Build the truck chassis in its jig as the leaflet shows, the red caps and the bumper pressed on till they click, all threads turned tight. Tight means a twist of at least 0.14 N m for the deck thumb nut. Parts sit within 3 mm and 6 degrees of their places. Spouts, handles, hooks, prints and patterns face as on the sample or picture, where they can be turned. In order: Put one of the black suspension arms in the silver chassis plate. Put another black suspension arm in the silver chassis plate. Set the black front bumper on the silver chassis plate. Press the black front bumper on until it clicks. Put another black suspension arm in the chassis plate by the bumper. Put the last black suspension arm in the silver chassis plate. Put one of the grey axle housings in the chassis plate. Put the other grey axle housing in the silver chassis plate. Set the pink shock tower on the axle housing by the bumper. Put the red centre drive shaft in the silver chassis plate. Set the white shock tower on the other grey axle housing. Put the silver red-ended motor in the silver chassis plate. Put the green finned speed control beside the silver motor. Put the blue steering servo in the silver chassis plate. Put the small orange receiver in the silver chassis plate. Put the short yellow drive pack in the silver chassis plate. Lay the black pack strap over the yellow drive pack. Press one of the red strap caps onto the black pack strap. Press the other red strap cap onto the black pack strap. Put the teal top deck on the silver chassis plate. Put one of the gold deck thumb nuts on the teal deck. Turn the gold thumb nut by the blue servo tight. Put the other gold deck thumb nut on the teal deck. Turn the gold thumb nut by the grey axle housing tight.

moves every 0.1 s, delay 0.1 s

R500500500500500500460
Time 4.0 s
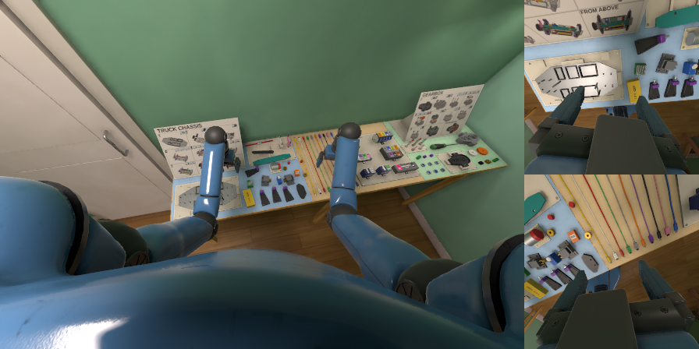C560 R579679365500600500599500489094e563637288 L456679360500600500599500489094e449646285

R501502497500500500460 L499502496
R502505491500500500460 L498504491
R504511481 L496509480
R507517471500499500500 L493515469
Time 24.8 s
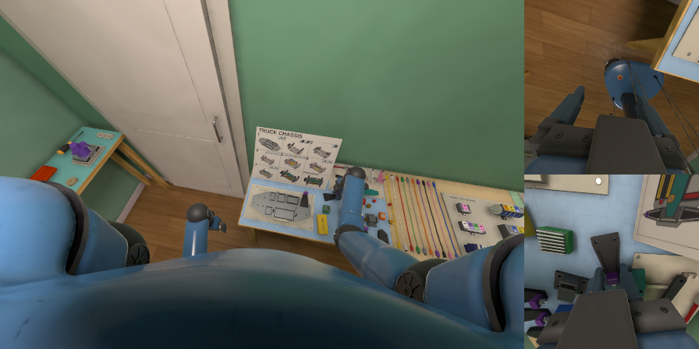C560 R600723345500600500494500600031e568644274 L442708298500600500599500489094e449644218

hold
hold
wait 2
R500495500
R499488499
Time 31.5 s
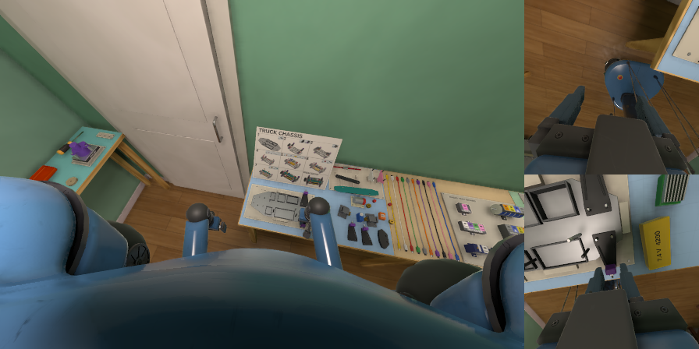C560 R551712305500600500598500480031e553650225 L442708298500600500599500489094e449644218

R539499493
R548500492500499500500
R555500491
R558500490500499499500
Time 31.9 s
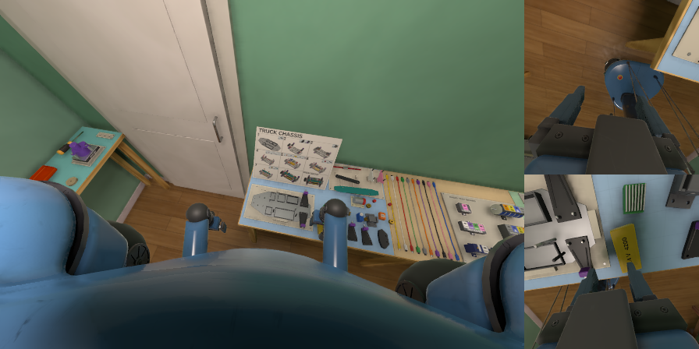C560 R567711302499600500598501481055e549650224 L442708298500600500599500489094e449644218

R559500490
R559500490499499499500
R559500490
R559500490500499499500
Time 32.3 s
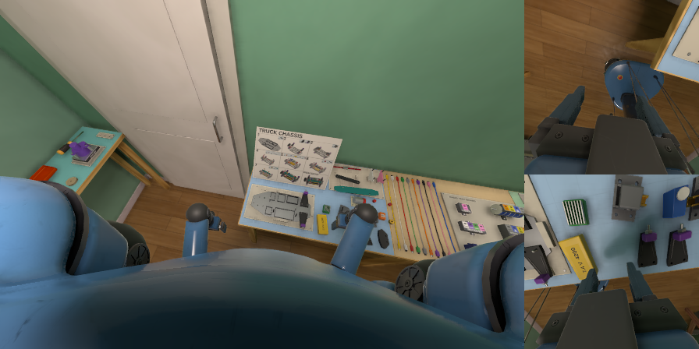C560 R593711298499600500598501483055e547651233 L442708298500600500599500489094e449644218

R560500490500499499500
R559500490499499499500
R559500490499499499500
R556500491500499499500
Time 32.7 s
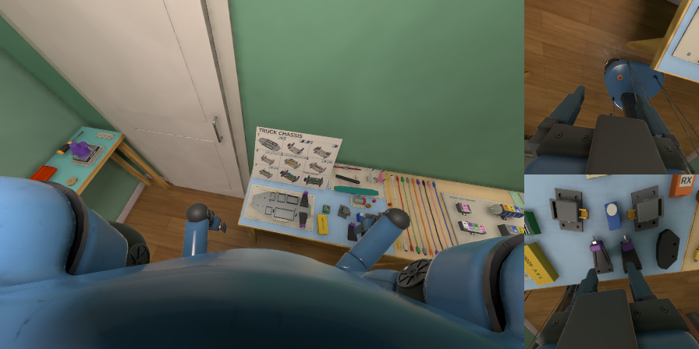C560 R619711293499600500599501484055e556651244 L442708298500600500599500489094e449644218

R551501492500499499500
R541507493
R530512495
R518512497
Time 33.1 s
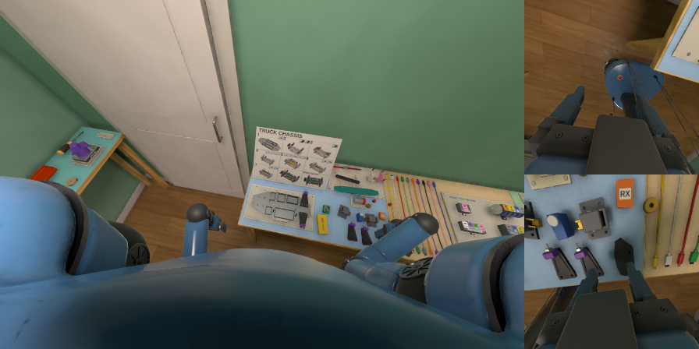C560 R641713289499600500599501485055e571649251 L442708298500600500599500489094e448644218

R508509499
R503505500
R501502500
hold
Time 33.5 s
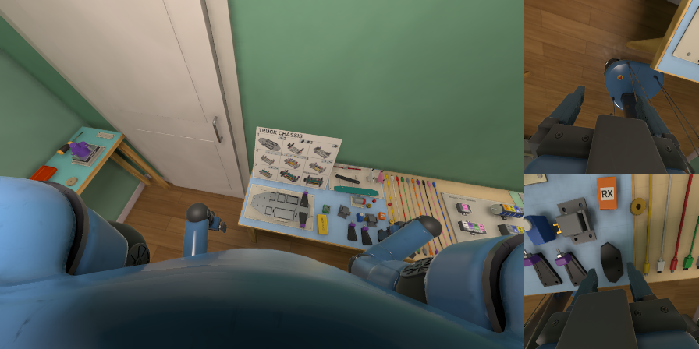C560 R646717288500600500599500485055e575648253 L442708298500600500599500489094e449644218

hold
hold
R500500500500499500500
hold
R500500500500500500500
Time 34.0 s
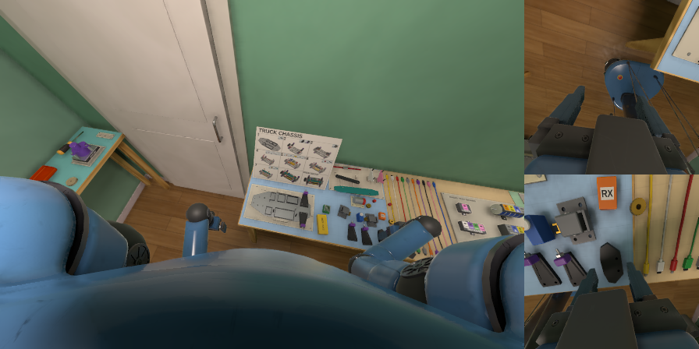C560 R646717288500600500599500486055e575648252 L442708298500600500599500489094e449644218

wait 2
R500503500
R501507501
R501512501
R500515500
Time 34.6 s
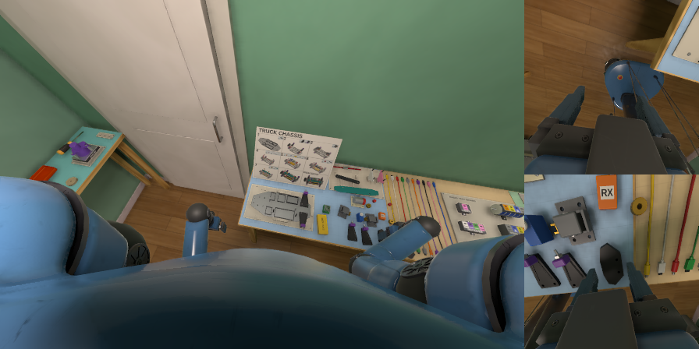C560 R646719289500600500599500486055e576648253 L442708298500600500599500489094e449644218

R500513500
R500508500
hold
R500500500
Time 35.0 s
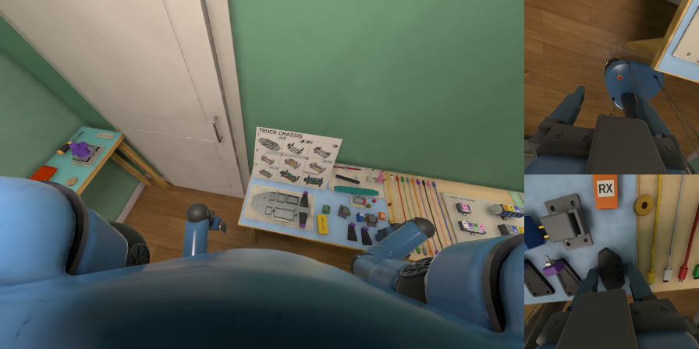C560 R646725289500600500599500486055e577647253 L442708298500600500599500489094e448644218

R500500500500500500460
R500500500500500500460
R500500500500500500460
hold
R500500500500500500460
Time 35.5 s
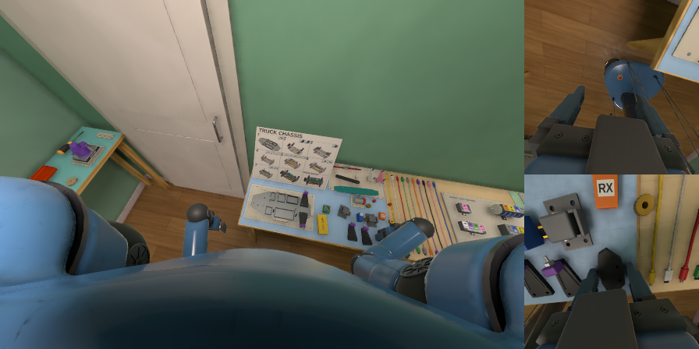C560 R646725289500600500599500486046e577647253 L442708298500600500599500489094e449644218

R500500500500500500490
R500500500500500500490
R500500500500500500490
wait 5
R500494500
R499487500
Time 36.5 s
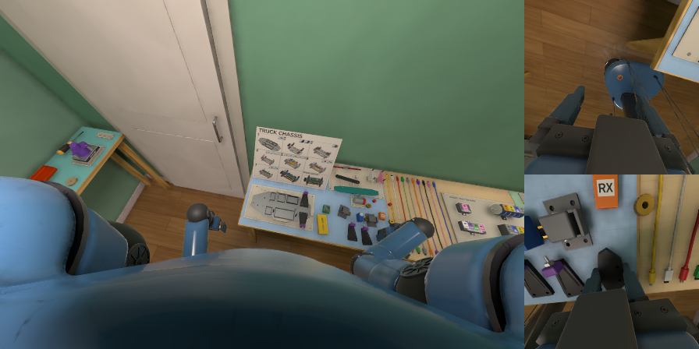C560 R646725289500600500599500486040e577647253 L442708298500600500599500489094e449644218

R496477501
R490468503
R479465506
R468468510
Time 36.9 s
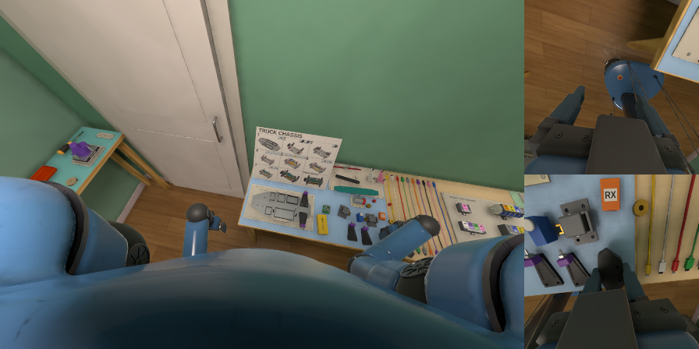C560 R644715289500600500599500486040e573648252 L442708298500600500599500489094e448644218

R455478514500501500500
R445488517
R441495518
R440499518500501501500
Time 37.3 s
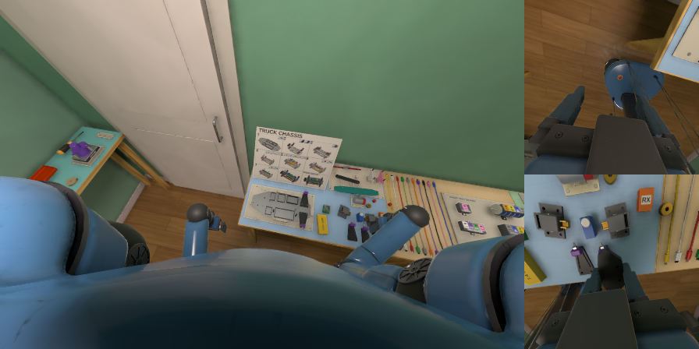C560 R626705295501600500599499485040e561651247 L442708298500600500599500489094e449644218

R439501519
R439501519
R439501519
R439501519
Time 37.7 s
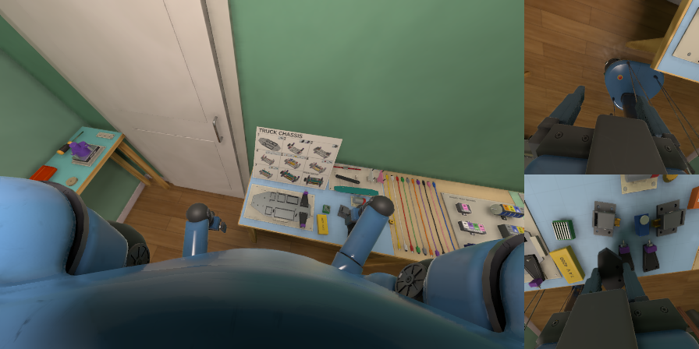C560 R599704304501600500599499484040e552651239 L442708298500600500599500489094e449644218

R439500519500501501500
R439500519
R439501519
R439501519501501501500
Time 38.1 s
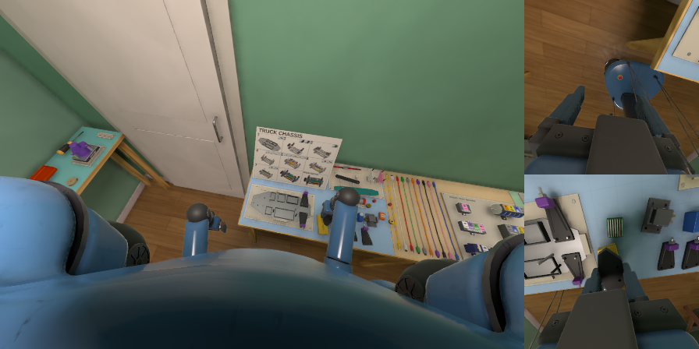C560 R572704312501600499599499483040e551651235 L442708298500600500599500489094e449644218

R439500519
R439500519
R438500520
R438501519500501501500
